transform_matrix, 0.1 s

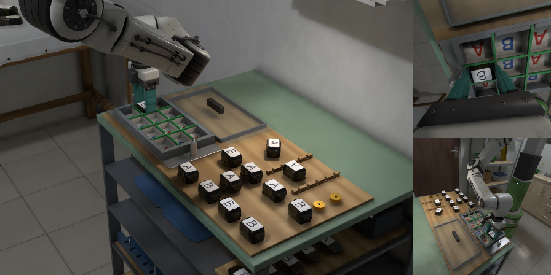R 651 440 55, 0 0 -100, 10 -100 0, 56. Base. Camera 73 -993 871, 41 75 -52, 88 -47 1
matrix: 0.995 0.095 -0.001 0.651 0.095 -0.995 -0.004 0.440 -0.001 0.004 -1.000 0.055; gripper: 0.056
base: 0.000 0.000 0.000

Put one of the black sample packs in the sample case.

matrix: 0.995 0.099 -0.001 0.651 0.099 -0.995 -0.005 0.438 -0.002 0.005 -1.000 0.071
